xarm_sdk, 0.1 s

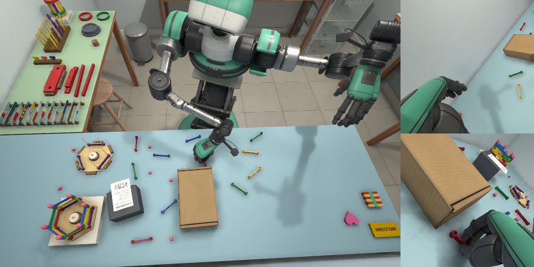R 512 75 14, 0 0 -100, 71 -70 0, 0, tips 17 43 123, 22 58 124, 4 54 124, -12 52 120, -27 65 109. L 359 458 400, 1 0 -100, -100 0 -1, 96, tips 15 12 123, 21 -106 124, 4 -106 125, -13 -107 122, -28 -104 102. Base. Camera 860 153 912, -46 -14 -88, -31 95 1
right.set_servo_cartesian([512.5, 74.8, 13.9, -179.8, 0.1, 45.4])
right.set_gripper_position(0)
right.move_thumb(17.3, 43.4, 123.0)
right.move_index(22.1, 58.0, 124.3)
right.move_middle(4.3, 54.0, 123.8)
right.move_ring(-11.9, 52.5, 119.8)
right.move_little(-27.3, 65.2, 109.5)
left.set_servo_cartesian([359.4, 458.0, 399.7, -179.4, -0.1, -90.0])
left.set_gripper_position(850)
left.move_thumb(15.1, 12.0, 123.1)
left.move_index(21.1, -105.7, 124.2)
left.move_middle(4.0, -106.2, 125.3)
left.move_ring(-12.5, -106.9, 121.6)
left.move_little(-28.1, -104.4, 102.2)
base.move(0.0, 0.0, 0.0)

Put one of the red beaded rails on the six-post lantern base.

right.set_servo_cartesian([512.5, 74.8, 13.5, -179.8, 0.1, 45.4])
right.move_thumb(17.9, 64.4, 112.5)
right.move_index(21.2, 49.8, 121.3)
right.move_middle(4.4, 45.5, 119.4)
right.move_ring(-11.9, 53.0, 119.9)
right.move_little(-27.2, 65.2, 109.5)
left.set_servo_cartesian([359.4, 457.9, 399.7, -179.4, -0.1, -90.0])
base.move(0.1, 0.1, 0.0)
